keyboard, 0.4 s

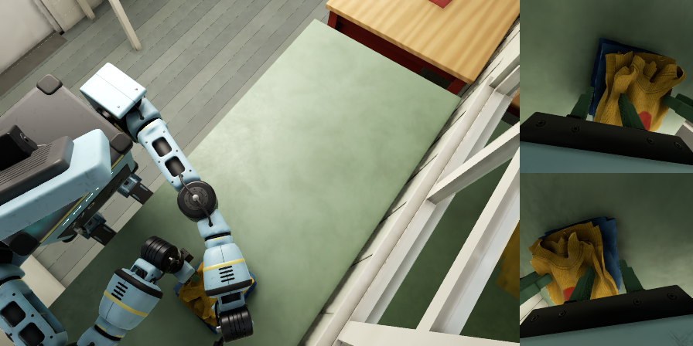R -245 1091 107, 18 97 -14, -73 22 64, 45. L -121 1092 6, -18 97 17, -73 -25 64, 45. Base. Camera 1180, -3 93 37, 100 3 0

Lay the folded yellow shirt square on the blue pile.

R> a6 r1 w5 i3 j3 L> d6 r1 s5 k2 l3
